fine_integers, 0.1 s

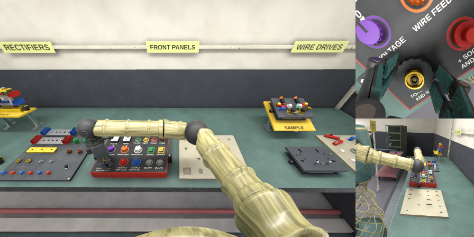R 646 271 872, 0 0 -100, -93 -37 0, 65. Base. Head -12 38. Camera 122 -18 1505, 77 -16 -61, -21 -98 0
64590,27101,87188,-25957,17677,-40,6517,0,0,0,-2089,6680

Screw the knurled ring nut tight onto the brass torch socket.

64589,27121,87203,-25914,17758,-18,6507,8,-10,4,-2076,6676
